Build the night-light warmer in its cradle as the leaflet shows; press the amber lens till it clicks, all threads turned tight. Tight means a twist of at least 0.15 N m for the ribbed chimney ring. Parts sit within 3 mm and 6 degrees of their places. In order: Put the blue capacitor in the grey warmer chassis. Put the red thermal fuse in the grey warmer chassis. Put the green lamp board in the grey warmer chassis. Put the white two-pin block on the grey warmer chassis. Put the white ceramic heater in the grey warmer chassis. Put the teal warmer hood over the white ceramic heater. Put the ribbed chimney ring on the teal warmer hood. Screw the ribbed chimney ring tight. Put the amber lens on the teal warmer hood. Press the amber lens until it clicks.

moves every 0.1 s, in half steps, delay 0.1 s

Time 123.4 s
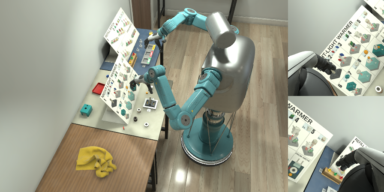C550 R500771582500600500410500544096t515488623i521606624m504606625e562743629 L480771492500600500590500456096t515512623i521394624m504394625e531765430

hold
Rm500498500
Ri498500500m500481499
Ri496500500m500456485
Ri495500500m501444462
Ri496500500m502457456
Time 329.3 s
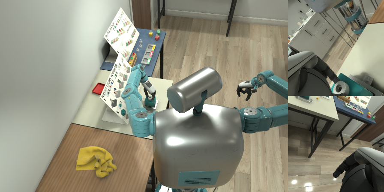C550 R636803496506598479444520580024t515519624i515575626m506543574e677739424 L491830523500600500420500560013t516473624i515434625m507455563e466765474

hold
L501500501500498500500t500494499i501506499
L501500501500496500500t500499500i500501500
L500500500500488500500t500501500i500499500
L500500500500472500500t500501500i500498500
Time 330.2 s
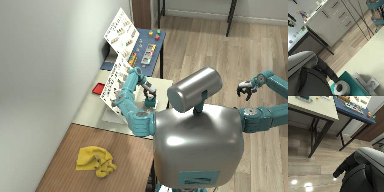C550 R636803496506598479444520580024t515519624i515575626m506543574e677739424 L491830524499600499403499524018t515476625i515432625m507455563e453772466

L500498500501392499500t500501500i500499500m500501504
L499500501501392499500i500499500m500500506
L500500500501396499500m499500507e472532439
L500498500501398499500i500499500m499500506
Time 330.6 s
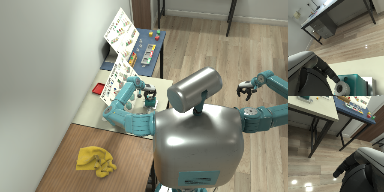C550 R636803496506598479444520580024t515519624i515575626m506543574e677738424 L491829524499600499414498449019t516477624i515430625m507456566e438778450

L501498501501396499500m500501505e518548462
L501498501501394499500
L500500500501392499500m500500502
L497500500501392501500
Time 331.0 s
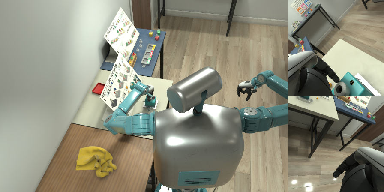C550 R636803496506598479444520580024t515519624i515575626m506543574e677739424 L491829524500600499462499407019t515477624i515429625m506457572e441787442

L497502500500390503500
L500502500499392501500m500500501
L501502499499410501500
L501500499500432503500
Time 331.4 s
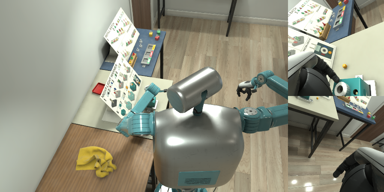C550 R636803496506598479444521580024t515519624i515575626m506543574e677739424 L490829524502600500547500412020t515477624i515429625m506457574e458796444

L501500499500460503500
L501502499499484501500
hold
hold
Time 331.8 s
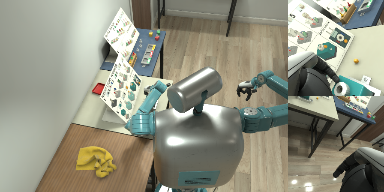C550 R636803496506598479444520580024t515519624i515575626m506543574e677739424 L491829524501600501573500431020t515477624i515429625m506457574e468797447

hold
L500500500499504501500t500495500i500504500
L500500500500508500500e487496502
L500500500500522500500t500495500i500504500
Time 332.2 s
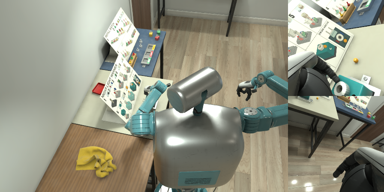C550 R636803496506598479444520580024t515519624i515575626m506543574e677739424 L491829524500600500572500430017t516475624i516430625m506457574e468797447

L500500500500538500500t499500500i500505500
L500500500500564500500t500495499i500505499
L500502500500586500500t501483495i502517495m500500498
L500502500499598499500t502471490i504526490m500500497
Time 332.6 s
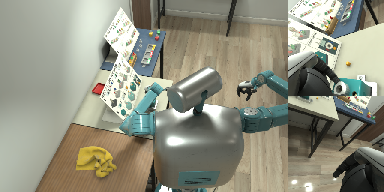C550 R636803496506598479444520580024t515519624i515575626m506543574e677739424 L491829524500600500543500410014t516474625i515433625m506457574e460796445

L500502500499600499500t503469488i505528488m500500497e412460487
L500500500500600497500t503469488i505528488m500500497
L500500500500600497500t502469488m500500497
L500500500500600497500m500500497
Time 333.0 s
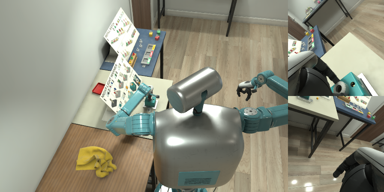C550 R636803496506598479444520580024t515519624i515575626m506543574e677739424 L491829523500600499473499404011t516472624i515435625m506457570e443789442

L500500500501600499500m500500497
L500500500500600500500
L499500501499600499500m500500497
L501500501499600499500
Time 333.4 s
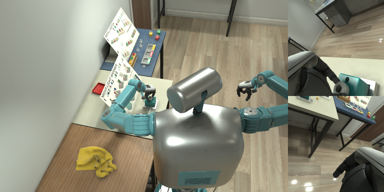C550 R636803496506598479444520580024t515519624i515575626m506543574e677739424 L491829523499600500416499445011t515472624i515434625m507457567e437780448

L501500501499600499500m500500497
L503500500499600499500
L503500500500598500500
L503500500500584500500m500499499
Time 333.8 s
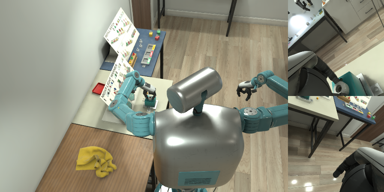C550 R636803496506598479444521580024t515519624i515575626m506543574e677739424 L491829523500600500401500513011t515472624i515435625m507457564e447775461

L503500500500566500500
L501500499499550501500
L501500499499540501500
L503500500499524501500
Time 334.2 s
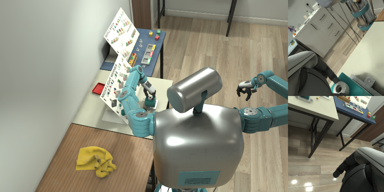C550 R636803496506598479444521580024t515519624i515575626m506543574e677739424 L491829523500600500416500554012t515472624i515435625m507456563e461768472

hold
hold
hold
hold
Lt501484496i502515496
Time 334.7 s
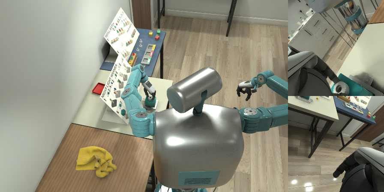C550 R636803496506598479444520580024t515519624i515575626m506543574e677739424 L491829523500600500420500560012t515472624i515435625m507456563e465766474

L501500499500496500500t499500500i500501500
L501500499500488500500t500501500i500499500
L500502500500472500500t500501500i500498500
L500502503500444500500t501501500i500498500
L500502500500416500500t501501500i500497500
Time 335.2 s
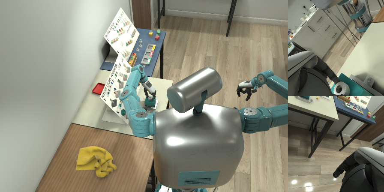C550 R636803496506598479444520580024t515519624i515575626m506543574e677739424 L491829523499600500417499555015t515475625i515433625m507456563e462768472

L500500500501402499500t501503500
L499498501500400497500t501502499i500499500e420532424
L499498501500400497500
L499500499501400499500t500501500m500501504
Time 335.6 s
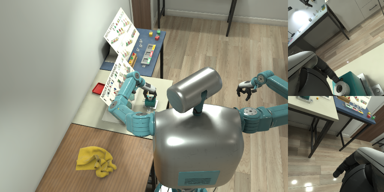C550 R636803496506598479444520580024t515519624i515575626m506543574e677739424 L491830524499600499401499490019t515477624i515430625m507456563e445776458

L499500499501400499500i500499500m500501507
L500500500501400499500m500501507
L500498500501400499500m500500506
L501498501501400499500i500499500m500500502e524544470
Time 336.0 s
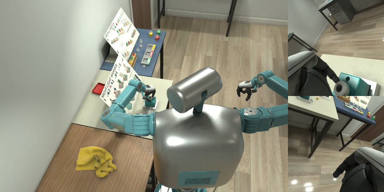C550 R636803496506598479444520580024t515519624i515575626m506543574e677739424 L491830523499600499426499433020t515478624i515430625m507457568e436780446

L500500500501400499500m500500502
L500502500500398500500m500500502
L499500501500398500500
L500500500499402501500
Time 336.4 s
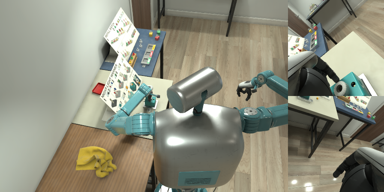C550 R636803496506598479444520580024t515519624i515575626m506543574e677739424 L491829523501600500497500400020t515478624i515429625m507457572e444790442

L500502497499418501500
L500502497500438503500
L499502499500464503500
Lm499499501
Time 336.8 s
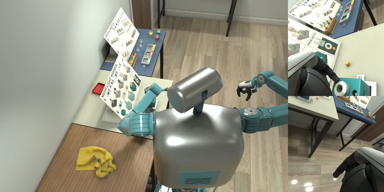C550 R636803496506598479444521580024t515519624i515575626m506543574e677739424 L491829523501600501553500415021t515478624i515429625m507457573e459796445

L500500500
hold
hold
L501502499497502500500t500495500i500504500
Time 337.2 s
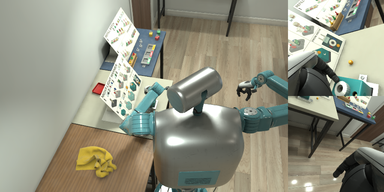C550 R636803496506598479444520580024t515519624i515575626m506543574e677739424 L490829523500600501558500419021t515478624i515428625m506456574e461796446

L500500500499506499500
L500500500500510500500t500495500i500504500
L500500500500514500500t500495500i500504500
L500502500500524500500t499500500i500504500e473492496
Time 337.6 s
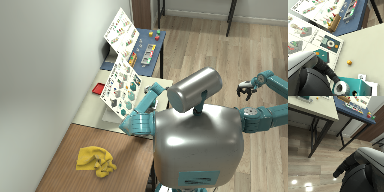C550 R636803496506598479444520580024t515519624i515575626m506543574e677739424 L491829523501600500554500416015t516474625i515432625m506456574e460796445

L499502501500534500500t500495499i501505499
L499502501500538500500t501483495i502516495m500500497
L500502500500538500500t502471490i504526490
L500500500500538500500t503469488i504527489m500500497
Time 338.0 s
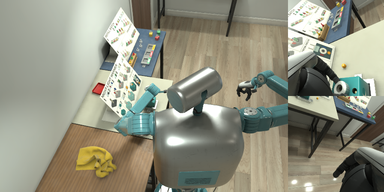C550 R636803496506598479444520580024t515519624i515575626m506543574e677739424 L491830523500600500533500405012t516472624i516434625m506456573e453794444

L500500500500538500500t502469488i504528489m500500497
L501500501501538499500i504528488m500500497
L501500501499538499500i503529488m500500497
L503500500499538499500t504471488m501500497
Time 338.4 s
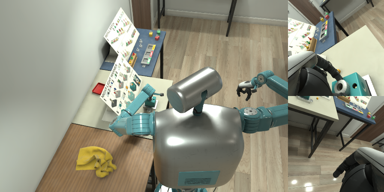C550 R636803496506598479444520580024t515519624i515575626m506543574e677739424 L490829523500600500509500400010t515471624i523435625m506456570e447791442

L501500501500538500500
L499500501501528499500t506470488m500500497
L499500501501518499500
L499500501500514500500m500500497
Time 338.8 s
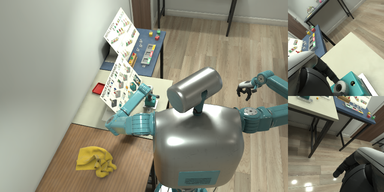C550 R636803496506598479444520580024t515519624i515575626m506543574e677739424 L491830524500600500484500401011t516471624i515434625m507456566e442788442

L500500500500512500500
L500500500500512500500t501471488m500499498
L500500500500514500500
L501500501500524500500
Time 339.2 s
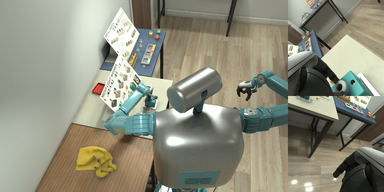C550 R636803496506598479444520580024t515519624i515575626m506543574e677739424 L490830524500600500474500404011t519471624i515434625m507456563e440787442

L501500501500532500500
L501500501499528499500t497471488
L503500500499518499500
L503502500500514500500
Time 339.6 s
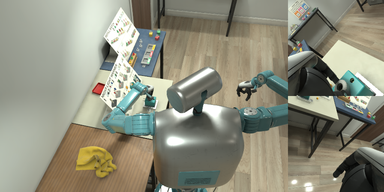C550 R636803496506598479444520580024t515519624i515575626m506543574e677739424 L490829524500600500457500410011t522470624i515434625m506455563e438784443

L500500500500500500500
Lt494472489
hold
L500500500500500500500
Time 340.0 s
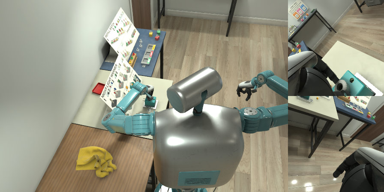C550 R636803496506598479444520580024t515519624i515575626m506543574e677739424 L490829524500600499456500410011t521471624i515434625m506455563e438784443

Lt493472489
hold
L501500501500506500500
L501500501500514500500
L500500500500512500500t492472488i505530487
hold
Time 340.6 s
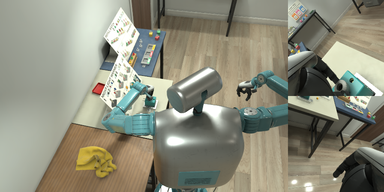C550 R636803496506598479444520580024t515519624i515575626m506543574e677739424 L490829524500600499453500412011t521471624i515434625m506455563e438783444

hold
hold
hold
Lt496482495i500518494
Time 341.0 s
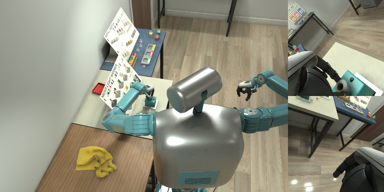C550 R636803496506598479444520580024t515519624i515575626m506543574e677739424 L490829524500600500452500412012t520471624i519434625m506455563e437783444

Lt499497499i500503499
Lt500501500i500499500
Lt500501500i501498500
L500500503500502500500t500501500i501498500
Lt500502500i501498500
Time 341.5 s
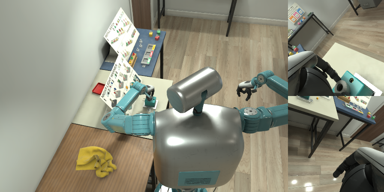C550 R636803496506598479444520580024t515519624i515575626m506543574e677739424 L491829524500600499451500413015t520474624i519432626m506455563e437783444

L500500500t498507500i499495500m500501503
Lt496508500i497495500m500500506
Lt495506500i497498500m500500506
Lt497502500m500500506
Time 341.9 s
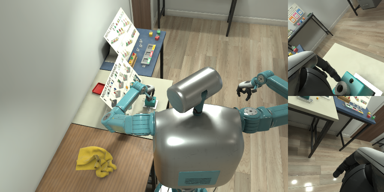C550 R636803496506598479444520580024t515519624i515575626m506543574e677739424 L491829524500600500451500413022t519479624i518427626m506456566e437783444

Lt499499500i499500500m500501505
Li499500500m500501505
Lt499499500
hold
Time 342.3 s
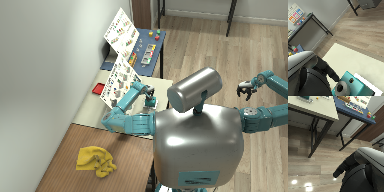C550 R636803496506598479444520580024t515519624i515575626m506543574e677739424 L491829524500600500451500413024t516481624i516427626m506456572e437783444

hold
L500482500
L500462503500502500500
L500448523499510499500
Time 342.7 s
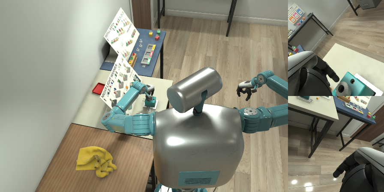C550 R636803496506598479444520580024t515519624i515575626m506543574e677739424 L490827524500600500450500413023t515480624i515427626m506457574e437783444

L500452545496518499500
L497486572496518499500
L490524588497516500500
L483548586500510500500
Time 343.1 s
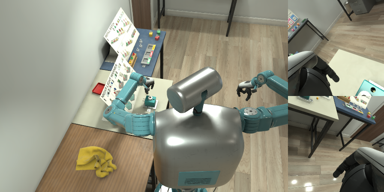C550 R636803496506598479444521580024t515519624i515575626m506543574e677739424 L490821535501600497441498419023t515480624i515427626m506457574e440778452

L477556575503506500500
L477556553504502501500
L479548533506498503500
L486538517
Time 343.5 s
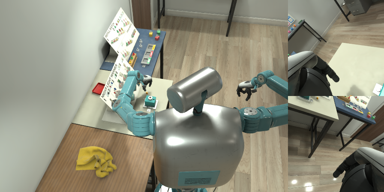C550 R636803496506598479444521580024t515519624i515575626m506543574e677739424 L486832549501600498438499422023t515480624i515427626m506457574e452776463

L493528507
hold
L500506500
hold
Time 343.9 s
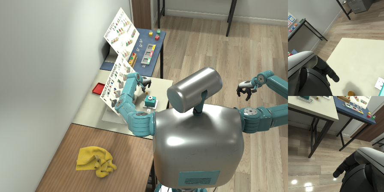C550 R636803496506598479444520580024t515519624i515575626m506543574e677739424 L484837550500600499439499421023t515480624i515427626m506457574e456777464

hold
hold
L499516501
L499532501
L501538501
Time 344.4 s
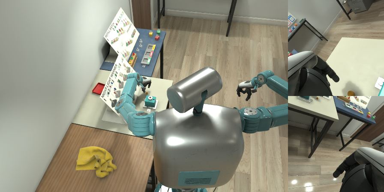C550 R636803496506598479444520580024t515519624i515575626m506543574e677739424 L484838550500600499439499421023t515480624i515427626m506457574e456777464

L501534501
L500526500
L500520500
L500514500
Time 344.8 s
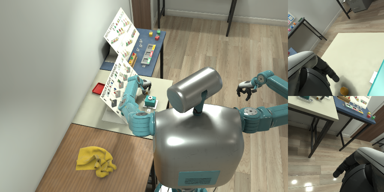C550 R636803496506598479444520580024t515519624i515575626m506543574e677739424 L484845551500600499439499421023t515480624i515427626m506457574e460778465

L500508500
hold
hold
hold
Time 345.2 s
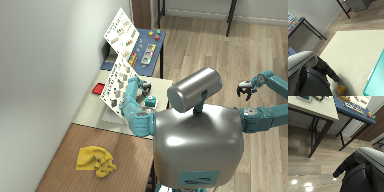C550 R636803496506598479444520580024t515519624i515575626m506543574e677739424 L484847551500600499439500421023t515480624i515427626m506457574e462778466

Lt500495500i499505500
hold
Lt500495500i500506500
Lt500496500i500506500
Lt500496500i500506500
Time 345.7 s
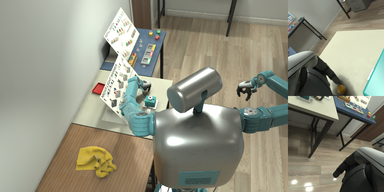C550 R636803496506598479444520580024t515519624i515575626m506543574e677739424 L484847551500600499439499421016t515475624i515432626m506457574e462778466

Lt500496500i500506500
Lt500496500i501506500
Lt500496500i501506500
Lt500496500i501506500
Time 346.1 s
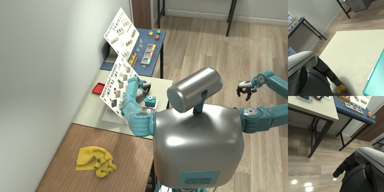C550 R636803496506598479444520580024t515519624i515575626m506543574e677739424 L484847551500600499439499421009t515471624i515438626m506457574e462778466

Lt500496500i501506500
Lt500499500i500503500
Lt501496499i501506498m500500499
Lt501492497i501509496m500500497
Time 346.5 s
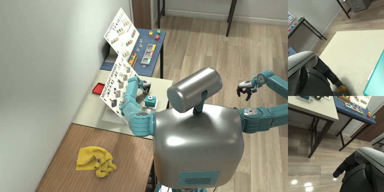C550 R636803496506598479444520580024t515519624i515575626m506543574e677739424 L484847551500600499439500421005t515469625i516443627m506457574e462778466

hold
Lt500489497i501509497m500500497
Lm500500497
Lt501490498m500500497
